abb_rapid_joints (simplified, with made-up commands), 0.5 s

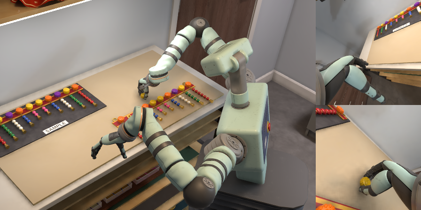R joints 131 62 -113 119 -135 99 -82, 531 -198 23, 0 0 -100, 70 -71 0, 22, tips 12 20 105, 18 54 106, 3 56 105. L joints 137 111 -95 123 115 -98 87, 476 374 181, 0 0 -100, -96 -29 0, 81, tips 13 10 103, 18 -89 104, 3 -90 105. Torso joints 132. Base. Camera 112 1371 1227, 17 -77 -61, -96 -28 9
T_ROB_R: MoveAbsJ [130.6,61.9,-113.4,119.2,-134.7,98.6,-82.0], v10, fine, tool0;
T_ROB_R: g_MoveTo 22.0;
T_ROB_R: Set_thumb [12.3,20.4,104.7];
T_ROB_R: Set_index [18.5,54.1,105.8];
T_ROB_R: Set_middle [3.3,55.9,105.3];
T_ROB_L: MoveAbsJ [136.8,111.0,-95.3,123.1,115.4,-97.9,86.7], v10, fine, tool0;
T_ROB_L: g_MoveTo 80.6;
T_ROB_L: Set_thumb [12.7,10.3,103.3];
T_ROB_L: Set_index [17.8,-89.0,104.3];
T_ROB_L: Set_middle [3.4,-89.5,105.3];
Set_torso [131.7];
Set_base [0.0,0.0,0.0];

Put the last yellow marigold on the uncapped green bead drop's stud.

T_ROB_R: MoveAbsJ [135.6,54.1,-109.3,112.6,-127.7,104.4,-84.8], v150, fine, tool0;
T_ROB_R: g_MoveTo 7.5;
T_ROB_R: Set_thumb [13.7,33.3,101.8];
T_ROB_R: Set_index [17.5,45.1,102.8];
T_ROB_R: Set_middle [3.5,53.3,104.5];
T_ROB_L: MoveAbsJ [136.8,111.0,-95.3,123.0,115.3,-97.9,86.6], v10, fine, tool0;
Set_base [-0.1,0.1,0.0];
